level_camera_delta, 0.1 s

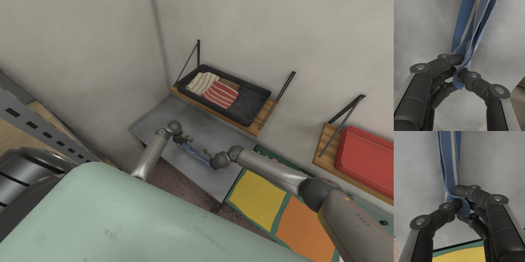R 104 818 345, -5 94 34, 58 -25 78, 0, tips 0 -4 143, 23 2 144, 0 12 148, -23 2 144. L -99 819 496, 8 97 23, -45 24 -86, 0, tips 0 6 143, 23 -3 144, 0 -12 147, -23 -2 144. Base. Head 23 54. Camera 913, 0 82 58, 100 0 0

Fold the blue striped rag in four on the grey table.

R492512489498500500500t500507496i500500500m500489496r500500500 L493511490496501500500t500493497i500501500m500509496r500500500 B500500500 E499500
